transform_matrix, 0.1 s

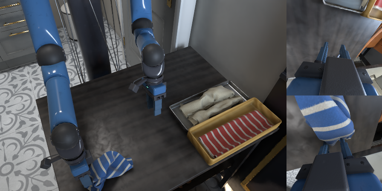R 667 -288 30, 17 0 -99, 99 0 17, 38. L 568 35 111, 24 -8 -97, 97 2 24, 39. Base. Camera 1011 -237 790, -58 30 -76, 46 89 -1
right matrix: -0.002 0.985 0.170 0.667 1.000 0.003 -0.003 -0.288 -0.003 0.170 -0.985 0.030; gripper: 0.038
left matrix: 0.002 0.970 0.244 0.568 0.996 0.019 -0.082 0.035 -0.084 0.243 -0.966 0.111; gripper: 0.039
base: 0.000 0.000 0.000

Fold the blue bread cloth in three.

right gripper: 0.036
left matrix: 0.002 0.970 0.243 0.568 0.996 0.019 -0.082 0.035 -0.084 0.243 -0.966 0.111
